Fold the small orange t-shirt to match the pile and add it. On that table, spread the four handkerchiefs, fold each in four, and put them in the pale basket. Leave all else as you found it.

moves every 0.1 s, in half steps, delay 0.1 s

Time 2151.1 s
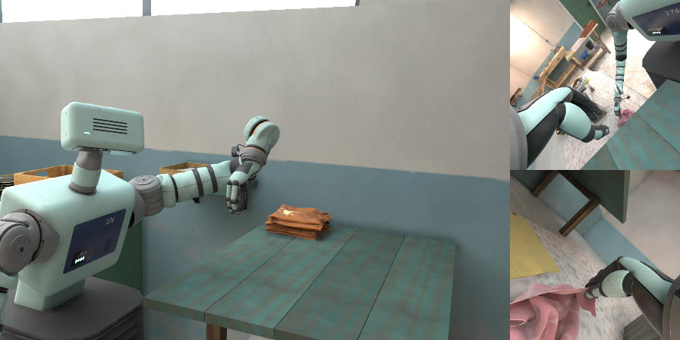C510 R475705452546589502589454504000t512535606i518545606m503541607e368646442 L491571530500600500545500589020t513477605i518445605m503445605e491560612

R493442491499504513500e505458438
R494440493501504513500
R493438495502504511500
R495436496500502511500
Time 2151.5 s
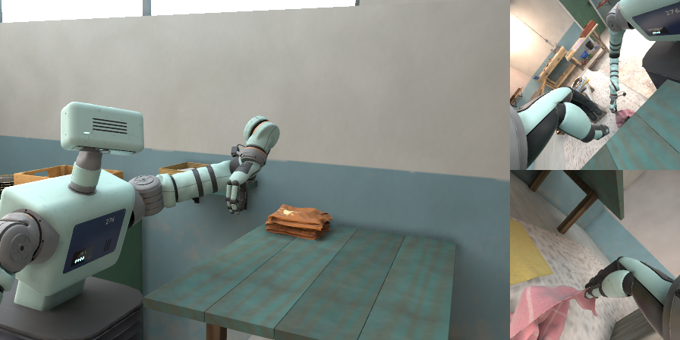C510 R474692451538593501593462500000t512535606i518545606m503541607e368637430 L491571530500600500545500589020t513477605i518445605m503445605e491560612

R497434497499502513500
R497432501499504513500
R497430501500502511500
R497428501500502511500
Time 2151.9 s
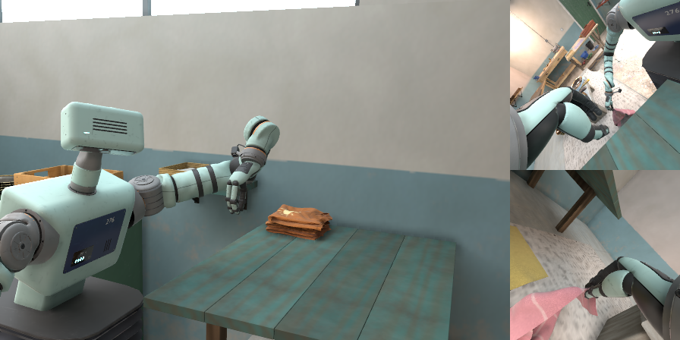C510 R473678450529596500596471499000t512535606i518545606m503541607e371628421 L491571530500600500545500589020t513477605i518445605m503445605e491560612

R499424504500502511500
R499422504500500511500e528452468
R499420504500502511500e531448469
R500418504501502509500
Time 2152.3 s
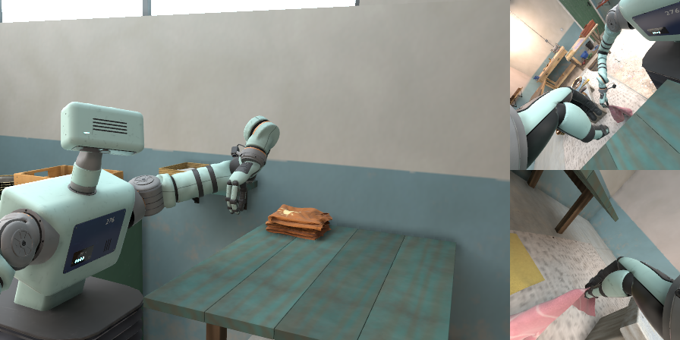C510 R472661451521598499598479497000t512535606i518545606m503541607e376618414 L491571530500600500545500589020t513477605i518445605m503445605e491560612

R500418504501502509500
R500418504500502511500
R500418504502500511500
R500418504502500511500
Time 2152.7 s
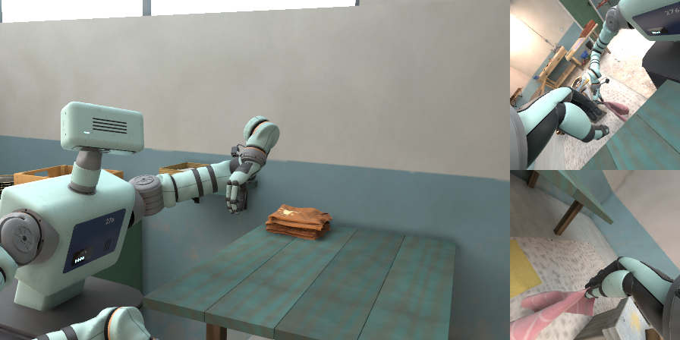C510 R472644452514599500599486496000t512535606i518545606m503541607e382607410 L491571530500600500545500589020t513477605i518445605m503445605e491560612

R500418504501502509500
R500420504500502506500
R500420504500500506500
R500420506
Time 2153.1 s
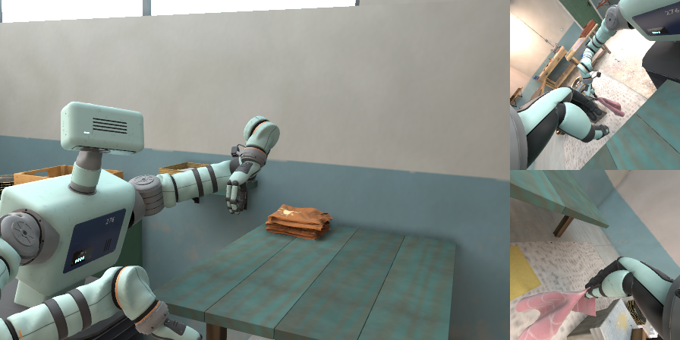C510 R472626452508600500600492495000t512535606i518545606m503541607e388596407 L491571530500600500545500589020t513477605i518445605m503445605e491560612

R500422506500500504500
R500422506502500507500
R502420507
R501422509500500504500
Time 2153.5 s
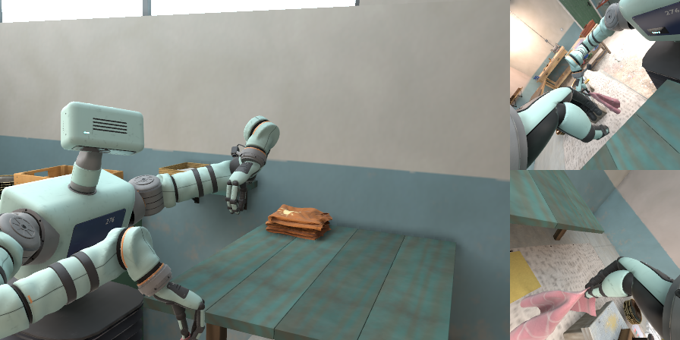C510 R473609454504600500600496495000t512535606i518545606m503541607e393584407 L491571530500600500545500589020t513477605i518445605m503445605e491560612

R501422509500500506500
R501424509500500504500
R500438506500500504500
R500456504
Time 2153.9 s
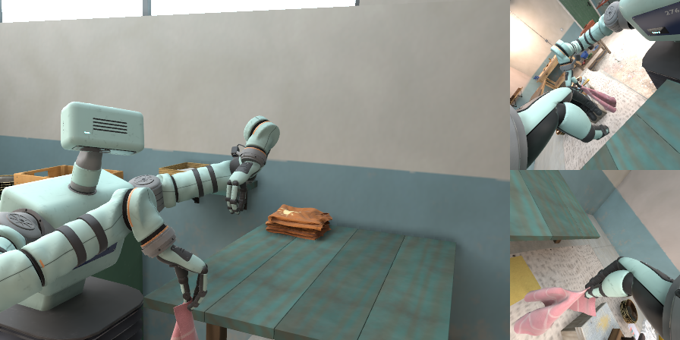C510 R473594455500600500600500495000t512535606i518545606m503541607e398574408 L491571530500600500545500589020t513477605i518445605m503445605e491560612

R499476504
R499490502
hold
hold
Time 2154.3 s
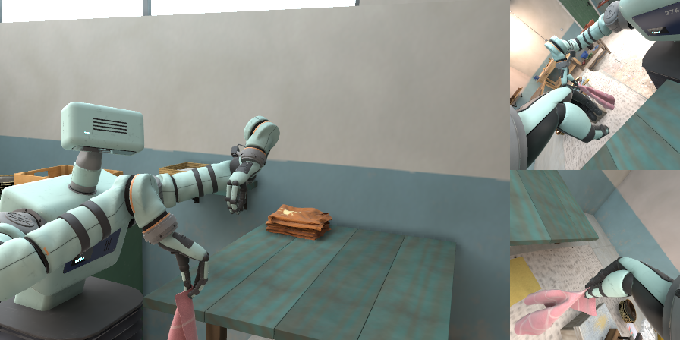C510 R473591456500600500600500495000t512535606i518545606m503541607e399572408 L491571530500600500545500589020t513477605i518445605m503445605e491560612

hold
hold
hold
R497498503
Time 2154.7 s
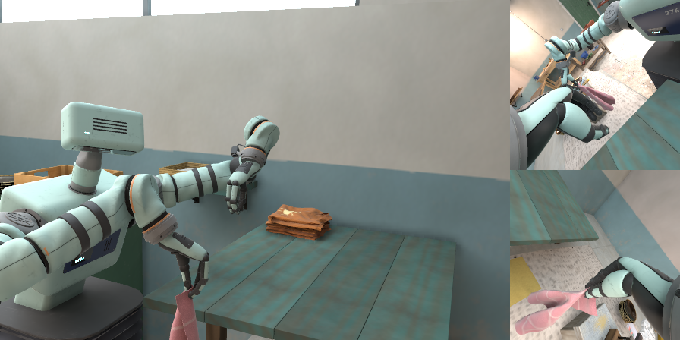C510 R473591456500600500600500495000t512535606i518545606m503541607e399572408 L491571530500600500545500589020t513477605i518445605m503445605e491560612

hold
hold
hold
hold
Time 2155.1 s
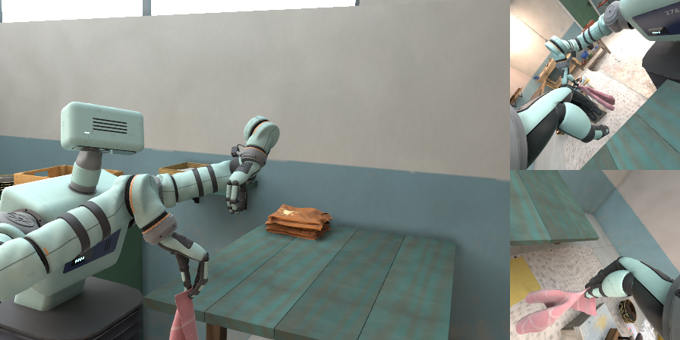C510 R473591456500600500600500495000t512535606i518545606m503541607e399573408 L491571530500600500545500589020t513477605i518445605m503445605e491560612

R497490501 L497490501
R497476503e494472504 L495476502e498488495
R495460502e484446507 L492462503499500497500e491472496
R492448503499500497500e481436510 L492452503e486456499
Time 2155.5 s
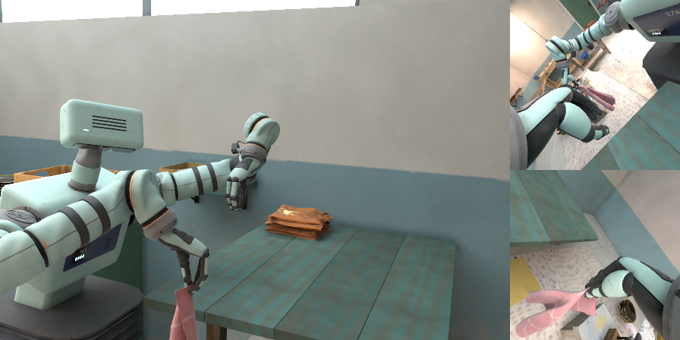C510 R473586456500600500600500495000t512535606i518545606m503541607e397565409 L491566530501600500545500589020t513477605i518445605m503445605e490556612

R494446504e487438512 L494446504e485452494
R497444501e491440512 L497444501e487450490
R500452500e494450510 L501454498e488458491
R503460499e494456510 L501460498e490462494
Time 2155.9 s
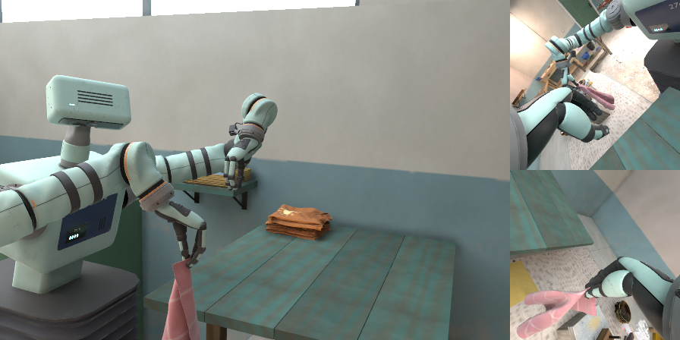C510 R472575456501600500600499495000t512535606i518545606m503541607e394552411 L490554530501600500545500589020t513477605i518445605m503445605e486545611

R500460500e492456510 L501460503e488460498
R497460501e492458510 L497460503e489460496
R497458503e494456510 L497458501e490460494
R497460501e495456509 L500460500e488460493
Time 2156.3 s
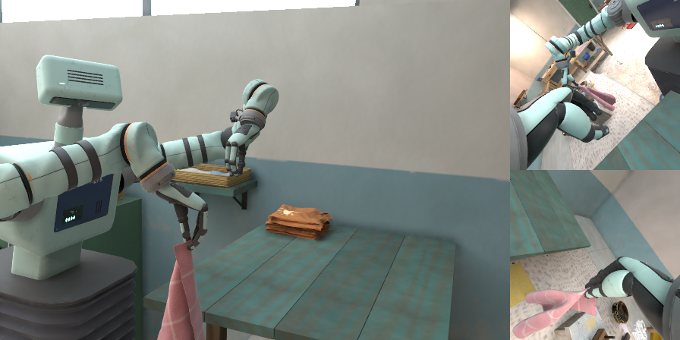C510 R472566456501600500600499495000t512535606i518545606m503541607e391541413 L490545530501600500545500589020t513477605i518445605m503445605e483535611

R500460500500500500500e496458509 L500462500e490462492
R502464501e498462510 L500464500e490466494
R500466500e496460509 L502464501500500500500e490464492
R500470500500500500500e495460509 L500470500e491466495
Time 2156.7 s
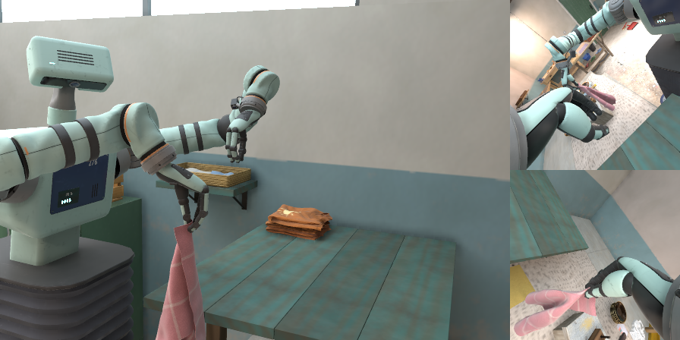C510 R473558456500600500600500495000t512535606i518545606m503541607e390531415 L491537530501600500545500589020t513477605i518445605m503445605e481527610

R500480500e500472506 L500482500e493478495
R499492502 L500494500499500502500
R500498500
R500498500500500500500
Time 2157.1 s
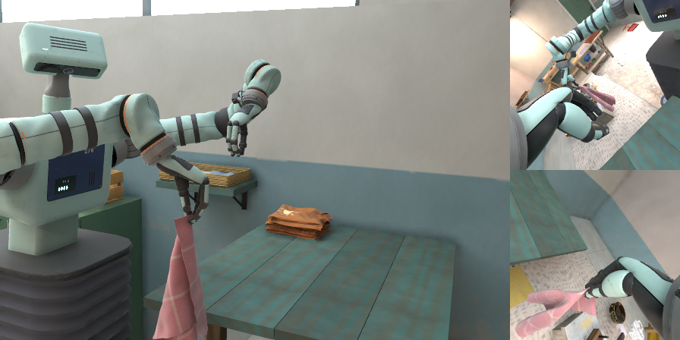C510 R473557456500600500600500495000t512535606i518545606m503541607e389528416 L491536530500600500545500589020t513477605i518445605m503445605e480524610

hold
hold
R495494502500500500500
hold
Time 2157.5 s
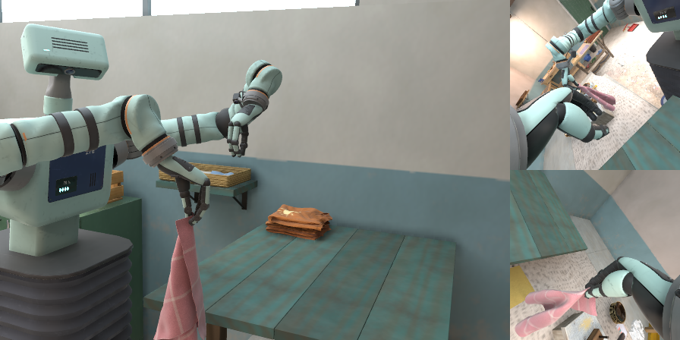C510 R473557456500600500600500495000t512535606i518545606m503541607e389527416 L491536530500600500545500589020t513477605i518445605m503445605e480524610

hold
hold
hold
hold
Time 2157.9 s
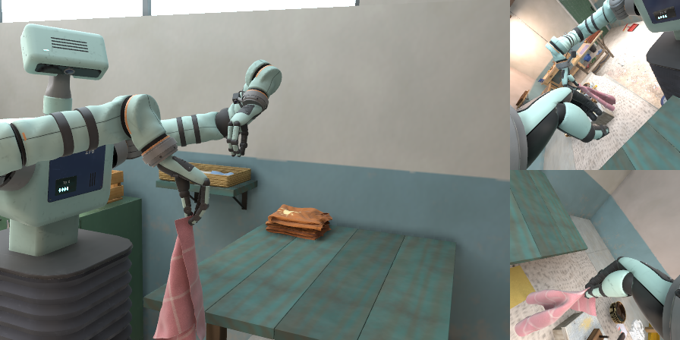C510 R473557456500600500600500495000t512535606i518545606m503541607e389528416 L492536530500600500545500589020t513477605i518445605m503445605e480524610

R497494501
hold
hold
hold
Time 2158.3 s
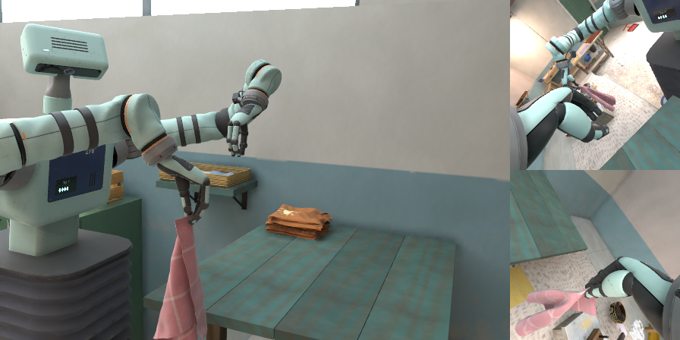C510 R473556456500600500600500495000t512535606i518545606m503541607e389527416 L491536530500600500545500589020t513477605i518445605m503445605e480524610

hold
hold
hold
hold
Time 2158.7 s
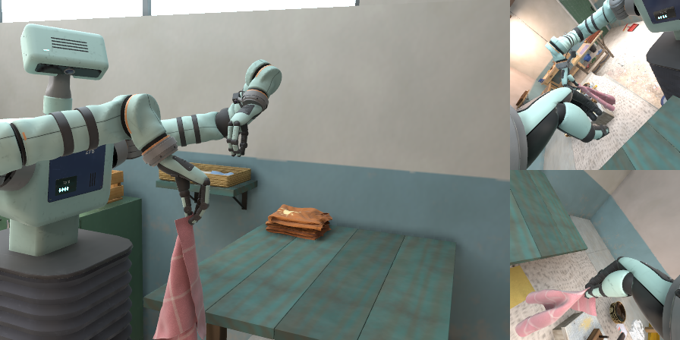C510 R473556456500600500600500495000t512535606i518545606m503541607e389527416 L491536530500600500545500589020t513477605i518445605m503445605e480524610

R497490503 L503500508499494504500t500503500i500497500m500497500
R499480504 L514506514495488507500
R501472509500498500500 L522510519492484510500t500502500
R502468511 L527514525490478513500
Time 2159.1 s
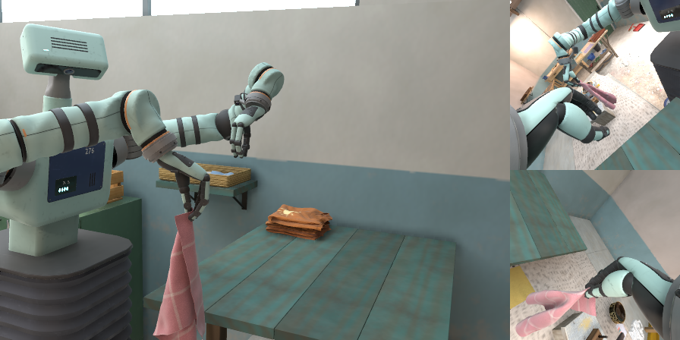C510 R473553456500600500600500496000t512535606i518545606m503541607e390526416 L494537532495600496538505593025t513479605i518442605m503442605e480526613

R501466513500498500500 L528516526490474515500
R501464513 L528516526490474515500
R503466514500498500500 L525516525488476515500
R504470517 L524518522488476515500
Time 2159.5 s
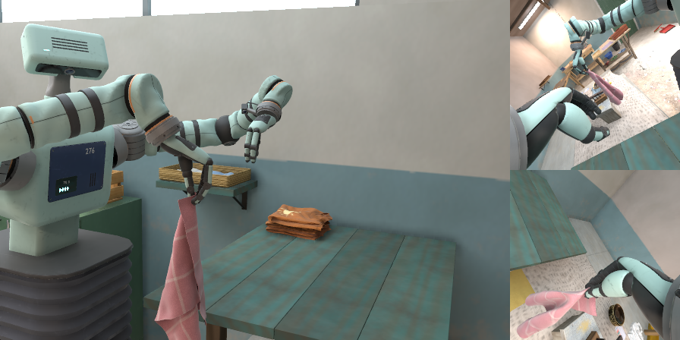C510 R474546459499600500600501497000t512535606i518545606m503541607e393522418 L501542537485598486518517597025t513479605i518442605m503442605e478532621

R504472519498498499500 L524518520490476515500
R504474519499498497500 L524518520490474515500
R505478519501498498500 L522516519490474515500
R505480521500496500500 L519518518490476515500
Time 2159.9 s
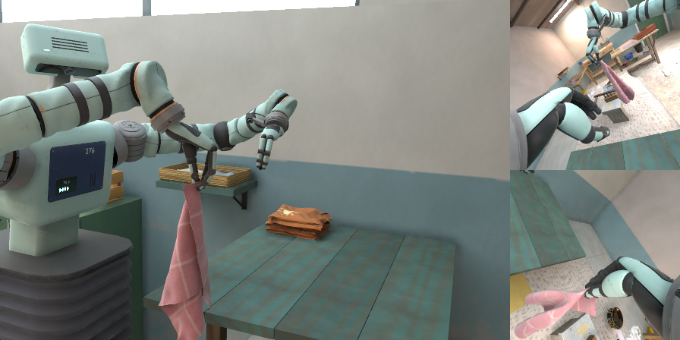C510 R476541463500600500600500499000t512535606i518545606m503541607e396520420 L506546541477594474496525597025t513479605i518442605m503442605e475536628

R505484521 L518518515490476515500
R507486522 L518518515490476515500
R507490522500498500500 L516520513492478520500
R506492524500496500500 L516520513493480523500
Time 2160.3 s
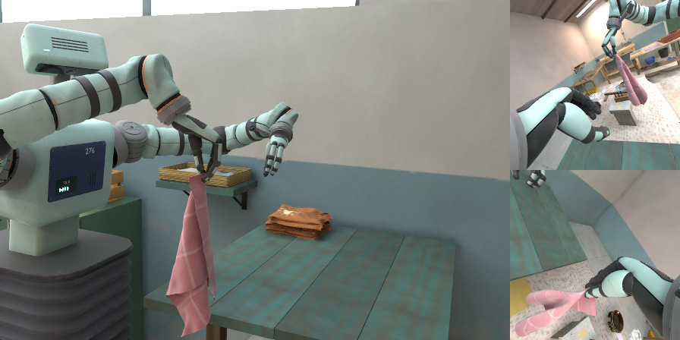C510 R478539468500600500600500501000t512535606i518545606m503541607e400518423 L511551544470588463475530592025t513479605i518442605m503442605e472540633

R507494526501496498500 L515520510495482524500
R511494528501496498500 L515520510496484526500
R512494530500496500500 L515522510496484526500
R510494534500496500500 L513522510497482525500e499530497
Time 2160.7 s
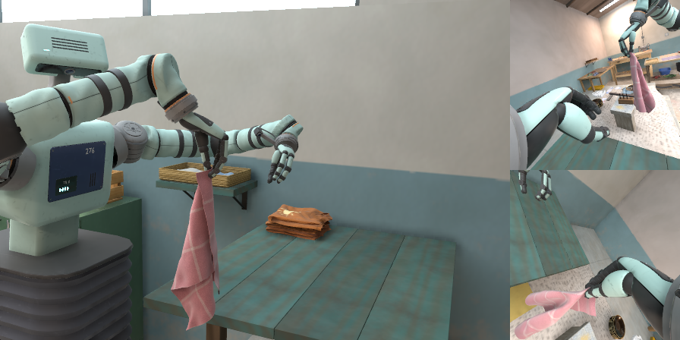C510 R481538475500600500600500504000t512535606i518545606m503541607e405517426 L514556546459579455457527586025t513479605i518442605m503442605e471544634

R511494537 L513522510497482525500e498538495
R513494537501496498500 L512522509496484526500e498534495
R513496539 L512524509496484526500e497526497
R514496540500496500500 L510524508497484525500e497528497
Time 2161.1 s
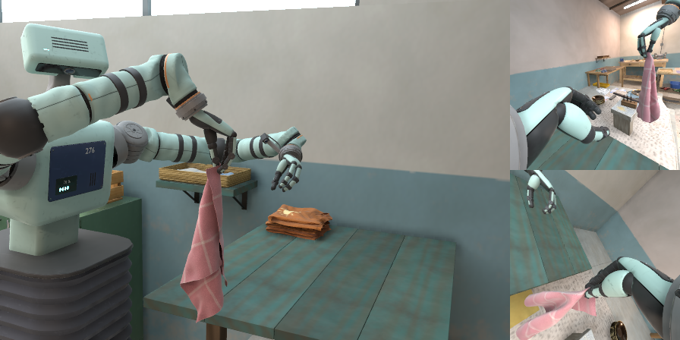C510 R484538483500600500600500506000t512535606i518545606m503541607e410516431 L518561548450568447441518579025t513479605i518442605m503442605e470551634

R516494543500496500500 L510522506497482525500e495530496
R515496544500496500500 L509524505494482526500e494526498
R515496544501496498500 L507524505494484526500e494526498
R517496545 L507524505497484525500e495530496
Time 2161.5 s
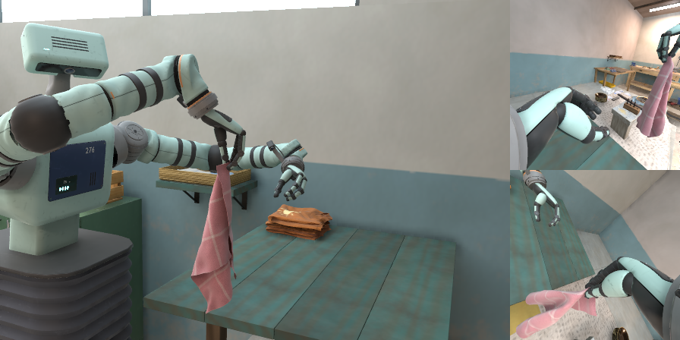C510 R488537493500600500600500509000t512535606i518545606m503541607e417515438 L520567550445555438429508570025t513479605i518442605m503442605e468557635

R513498537501498498500 L504518501499486519500e495524496
R507498526 L500512500499490514500e497512497
R502496511500498500500 L498504499
R497496501
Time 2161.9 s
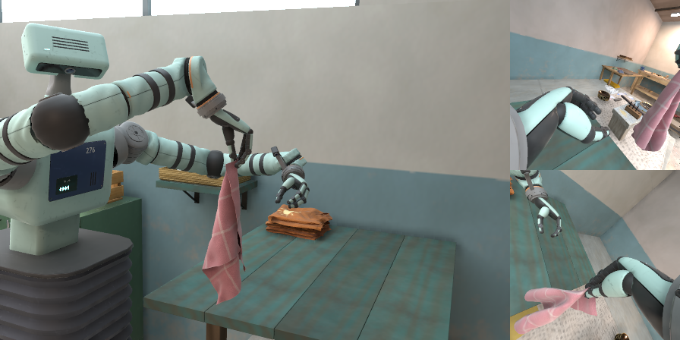C510 R491537500500600500599500511000t512535606i518545606m503541607e421514443 L521570550444548433423500564025t513479605i518442605m503442605e467560635

hold
hold
hold
hold
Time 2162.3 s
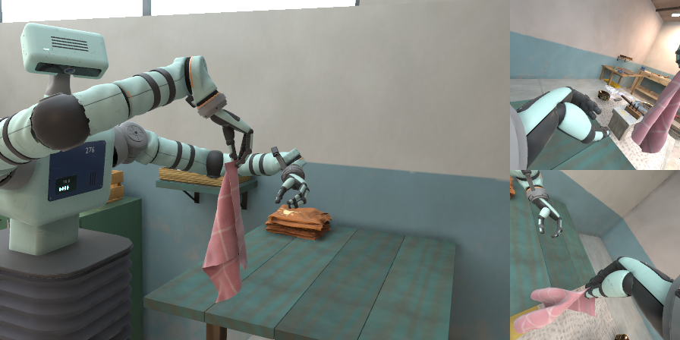C510 R491537500500600500599500511000t512535606i518545606m503541607e421514443 L521570550444548433423500564025t513479605i518442605m503442605e467560635

L496496499
R494496498 L495496496
hold
hold
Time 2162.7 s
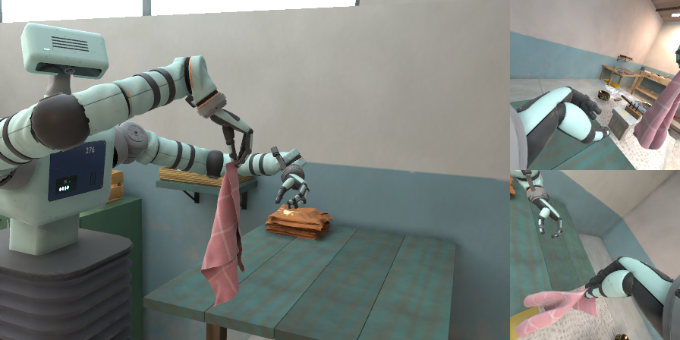C510 R491537500500600500599500511000t512535606i518545606m503541607e420514443 L521570550444549433423500564025t513479605i518442605m503442605e467560635

hold
hold
B500502500
B501508500
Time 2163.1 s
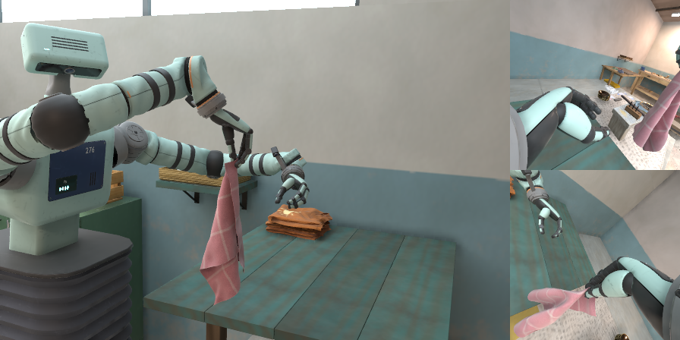C510 R491537500500600500599500511000t512535606i518545606m503541607e421514443 L521570550444549433423500564025t513479605i518442605m503442605e467560635

B502518499
B503529498
B503538498
B504547498
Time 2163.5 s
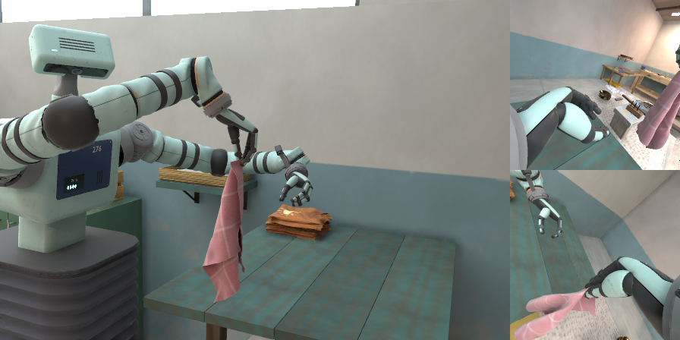C510 R496537509500600500599500511000t512535606i518545606m503541607e426514454 L527570559444549433424500565025t513479605i518442605m503442605e473560645

R500496506 B505554497
B506559497
B506563497
B506564497
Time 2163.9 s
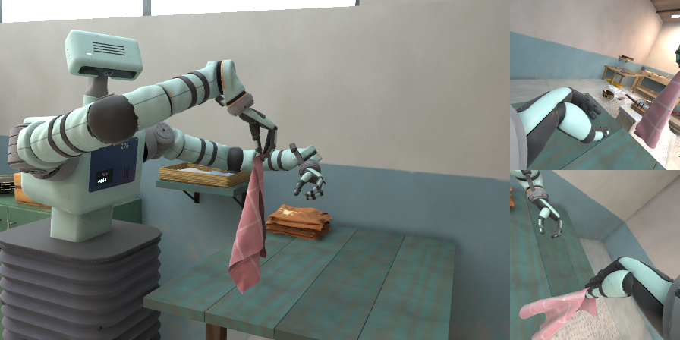C510 R508537531500600500600500510000t512535606i518545606m503541607e437514476 L539570581443549434424500565025t513479605i518442605m503442605e487560667

B506564497
B506563497
B506559497
B505553497
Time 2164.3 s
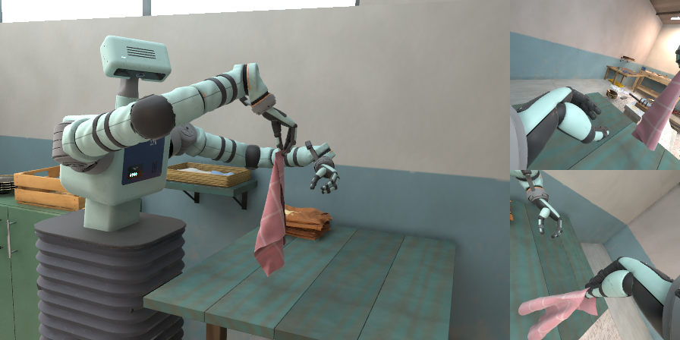C510 R522537556500600500600500509000t512535606i518545606m503541607e450514500 L553570605442548434425500566025t513479605i518442605m503442605e501560691

B504545498
B503537499
B502528499
B502518499
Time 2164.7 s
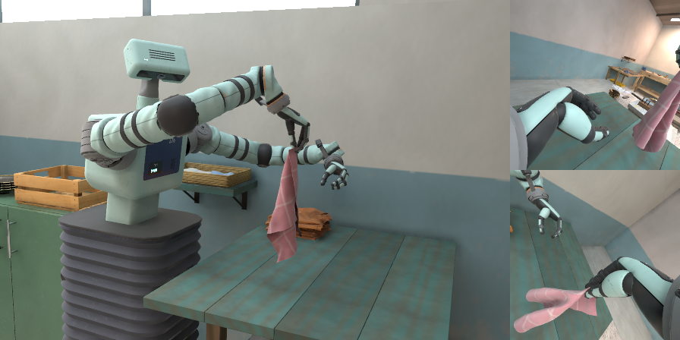C510 R530537570500600500600500508000t512535606i518545606m503541607e457514514 L561570619442548434425500566025t513479605i518442605m503442605e510560705

hold
hold
hold
hold
